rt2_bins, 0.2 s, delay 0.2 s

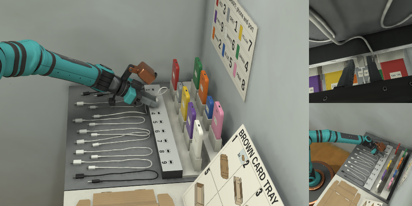R 878 59 53, 71 -49 -50, 57 82 0, 28. Base. Camera -72 -940 976, 57 60 -56, 74 -67 3

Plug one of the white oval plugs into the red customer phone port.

0 113 137 129 142 147 129 179 128 128 128
